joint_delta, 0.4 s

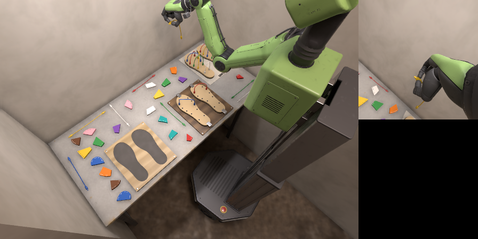R joints 43 -1 108 -104 -3, 623 -147 415, 17 -2 -98, 98 5 17, 0, tips 18 35 106, 19 56 107, 6 44 64, -10 43 57. Torso joints 844. Base. Camera 49 552 1105, 29 -40 -87, -80 -61 1

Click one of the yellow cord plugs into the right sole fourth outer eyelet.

R377534612525516499t500503499i500498499m500500500r500500500 B500500500
